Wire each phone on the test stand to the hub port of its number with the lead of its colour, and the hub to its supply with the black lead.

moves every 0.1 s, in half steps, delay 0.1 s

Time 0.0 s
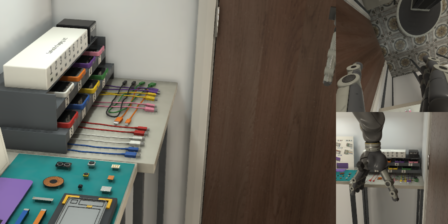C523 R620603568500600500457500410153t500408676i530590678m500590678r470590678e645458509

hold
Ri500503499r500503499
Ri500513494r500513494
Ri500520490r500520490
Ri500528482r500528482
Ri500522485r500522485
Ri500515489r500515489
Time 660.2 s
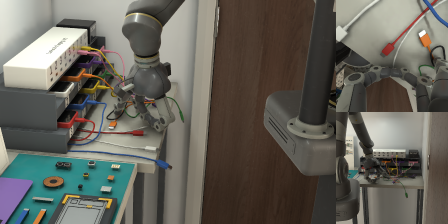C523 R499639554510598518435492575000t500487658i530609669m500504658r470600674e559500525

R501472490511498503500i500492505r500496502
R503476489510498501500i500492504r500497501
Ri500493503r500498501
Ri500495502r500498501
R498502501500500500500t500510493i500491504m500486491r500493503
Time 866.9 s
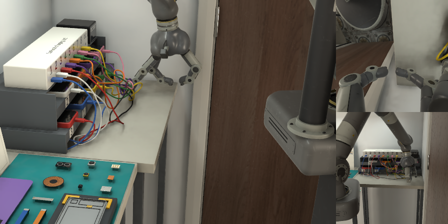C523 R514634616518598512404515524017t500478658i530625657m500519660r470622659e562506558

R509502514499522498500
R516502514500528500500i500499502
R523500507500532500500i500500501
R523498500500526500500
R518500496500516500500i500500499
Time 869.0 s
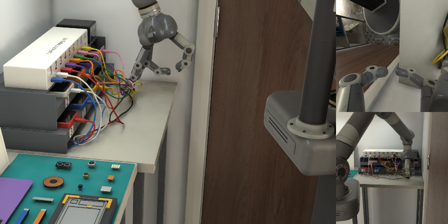C523 R512625613541591501410540516017t500478658i530625657m500519660r470622659e553514560

R502516496
hold
hold
hold
hold
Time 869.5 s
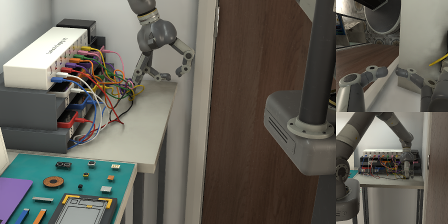C523 R512628612541591501410541515017t500478658i530625657m500519660r470622659e552515561

hold
R506502506501506502500
R509504511504514502500
R513504513507520503500
R516504511507522503500
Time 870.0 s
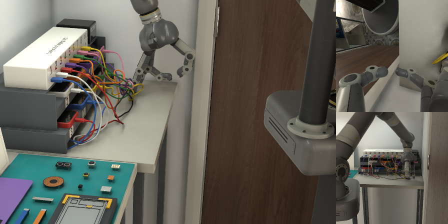C523 R514628614540592500411538524017t500478658i530625657m500519660r470622659e553514561

R520506509508524505500
R520506509508526505500
R518504505508524505500
R514504503505518504500
R510504501501510502500
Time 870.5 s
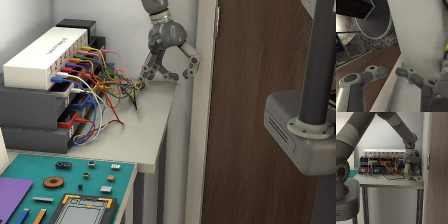C523 R518630616535594497417532545017t500478658i530625657m500519660r470622659e556512562

R504502502
hold
hold
hold
hold
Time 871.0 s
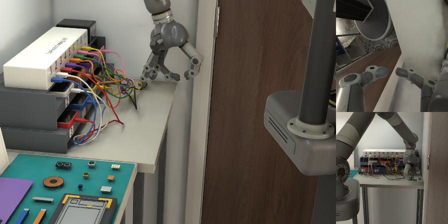C523 R519630616535594497417532546017t500478658i530625657m500519660r470622659e556512562

hold
hold
hold
hold
hold
